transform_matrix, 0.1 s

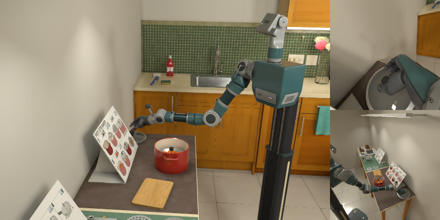R 540 -661 81, 77 -23 -59, -29 -96 0, 31, tips 15 15 125, 15 79 126, 6 44 74, -10 40 66, -21 39 59. Base. Camera 1382 1098 912, -49 -80 -34, -85 52 2
matrix: 0.563 -0.289 0.774 0.540 -0.171 -0.957 -0.233 -0.661 0.808 -0.001 -0.589 0.081; gripper: 0.031; thumb: 0.015 0.015 0.125; index: 0.015 0.079 0.126; middle: 0.006 0.044 0.074; ring: -0.010 0.040 0.066; little: -0.021 0.039 0.059
base: 0.000 0.000 0.000

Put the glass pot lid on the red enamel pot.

matrix: 0.563 -0.297 0.771 0.539 -0.177 -0.955 -0.239 -0.662 0.807 -0.002 -0.590 0.073; gripper: 0.032; thumb: 0.015 0.014 0.125; ring: -0.010 0.040 0.065; little: -0.022 0.039 0.059
